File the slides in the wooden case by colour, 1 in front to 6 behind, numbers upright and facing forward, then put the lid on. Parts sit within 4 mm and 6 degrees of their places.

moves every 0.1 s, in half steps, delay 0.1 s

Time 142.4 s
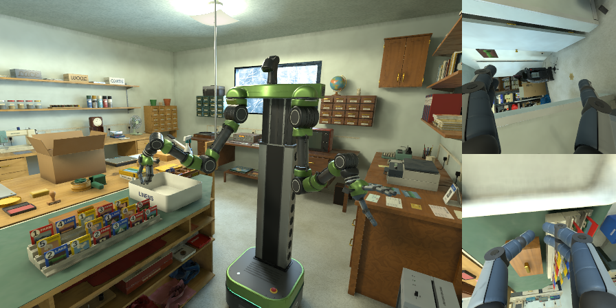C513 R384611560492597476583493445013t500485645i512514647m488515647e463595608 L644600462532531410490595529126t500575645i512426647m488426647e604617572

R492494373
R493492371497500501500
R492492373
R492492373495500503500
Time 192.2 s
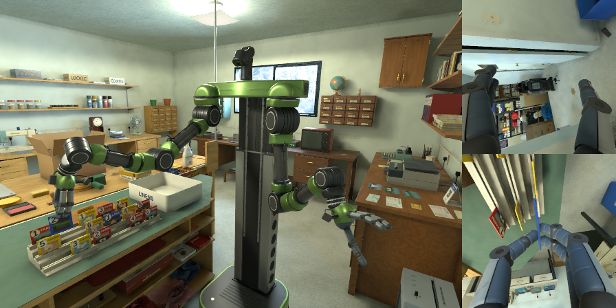C513 R354600453491596473582491443000t500492645i512508646m488507646e424568530 L604600410532531410490595529126t500575645i512426647m488426647e565617524

B438481501
B436480500
R500500500 B437481500
B440482500
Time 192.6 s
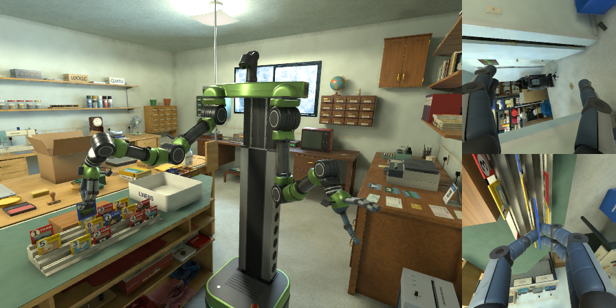C513 R363600480491596472582491443000t500492645i512508646m488507646e432567556 L613600437532531410490595529126t500575645i512426647m488426647e574617550

B445483500
B453485500
B462488501
B473492500
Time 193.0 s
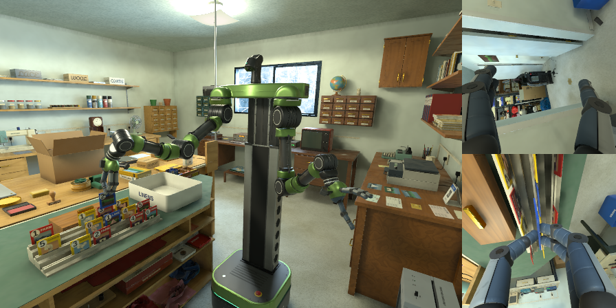C513 R370599502491596472582491444000t500492645i512508646m488507646e439567576 L620600459532531410490595529126t500575645i512426647m488426647e581617571

B485496500
hold
hold
hold
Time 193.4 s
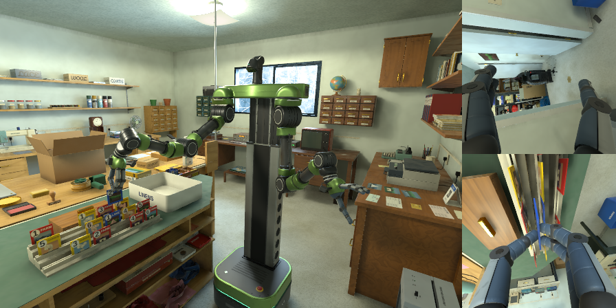C513 R372600507491596472582491444000t500492645i512508646m488507646e440567580 L622600464532531410490595529126t500575645i512426647m488426647e582617574

hold
hold
hold
hold
